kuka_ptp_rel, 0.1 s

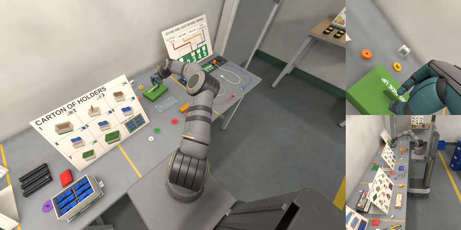R joints 58 65 43 67 -15 34 -45, 584 -248 892, -1 2 -100, 98 21 -1, 6, tips 13 26 104, 13 53 105, 5 37 63. Torso joints 589. Base. Head -40 55. Camera -4 111 1550, 44 -37 -82, -64 -77 0

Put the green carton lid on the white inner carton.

PTP_REL {A1 -0.48, A2 0.29, A3 -0.21, A4 -0.90, A5 0.01, A6 0.26, A7 0.26}
GRIP(5.7)
